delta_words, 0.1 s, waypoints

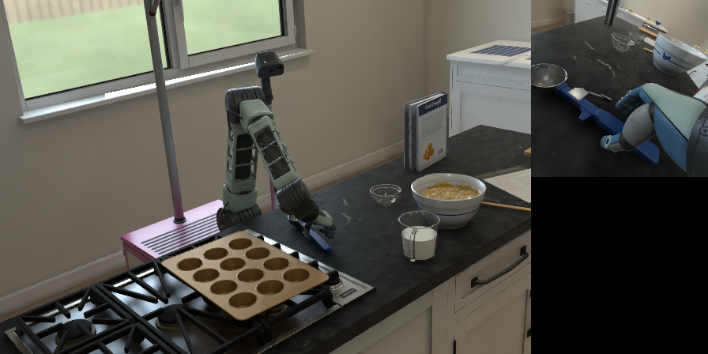R 83 866 1759, -15 95 28, 88 0 47, 49, tips 13 9 104, 18 70 105, 3 70 105, -10 71 102, -23 72 92. Camera 1780, -3 36 93, 100 8 0

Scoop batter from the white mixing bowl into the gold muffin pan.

R right 1 down 7 near 4 cw 4 close 5t500502500i500499500m500499500r500497500l501497500
